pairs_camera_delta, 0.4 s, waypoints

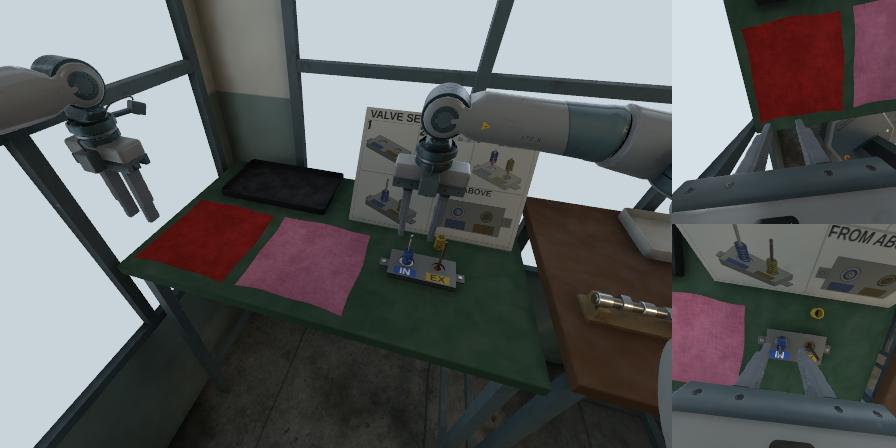R 174 16 637, 0 76 66, 96 20 -22, 50. L -414 -25 627, 0 75 66, 95 21 -24, 44. Base. Head -13 41. Camera 534, 0 -76 -65

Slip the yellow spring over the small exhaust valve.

R: position x=+74 y=-19 z=+45 rotation rx=-0.1 ry=+0.4 rz=-0.4 grip=-1 | L: position x=+1 y=+0 z=+0 rotation rx=+0.0 ry=+0.0 rz=+0.0 | base forward=+0 left=+0 turn_left=+0.0
